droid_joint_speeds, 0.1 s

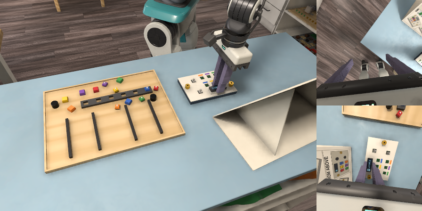R joints 116 5 136 113 78 37 36, 315 -470 42, 0 0 -100, -68 73 0, 19. L joints 99 12 -87 88 99 -95 77, 440 0 234, 0 0 -100, 0 -100 0, 128. Torso joints 390. Base. Camera 342 -1037 552, -25 60 -76, 91 41 3

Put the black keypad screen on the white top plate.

[-0.13, -0.04, -0.02, -0.04, 0.14, 0.07, -0.07, 1.00, 0.00, -0.01, 0.00, -0.01, 0.00, -0.01, 0.00, 0.00, -0.003, 0.000, 0.000, 0.00]
